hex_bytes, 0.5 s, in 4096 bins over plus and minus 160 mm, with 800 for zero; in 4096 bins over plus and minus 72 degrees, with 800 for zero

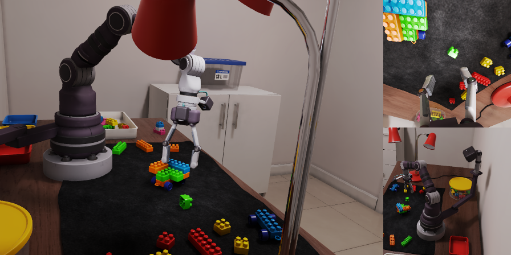R -7 230 623, -6 99 -15, 96 2 -26, 48. Camera 342, 2 25 97, 100 -7 0

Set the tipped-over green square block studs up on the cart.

8CA8BC9E28CD790BAD79D
